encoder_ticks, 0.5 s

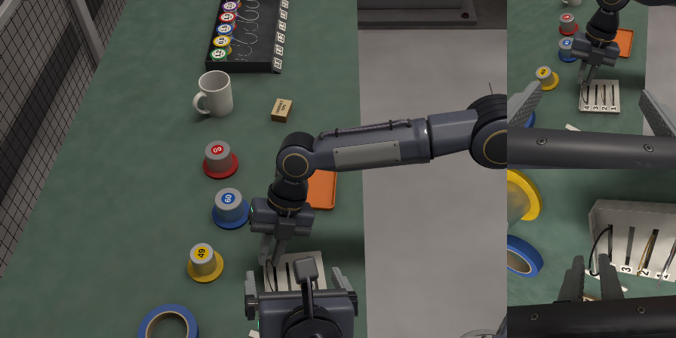R joints -36 88 1 26 9 65 70, 546 290 79, -8 46 -88, -61 -72 -32, 15. L joints 38 -3 -6 112 48 59 63, 408 361 287, 66 -48 -58, -64 -76 -10, 110. Torso joints 510. Camera 175 588 938, 50 -39 -78, -69 -72 -8
1637,3050,2055,2347,2150,2787,2842,15,2486,2015,1982,3318,2592,2723,2768,110,510

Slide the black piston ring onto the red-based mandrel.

1635,3050,2052,2351,2149,2805,2853,15,2486,2015,1982,3318,2592,2723,2768,110,510
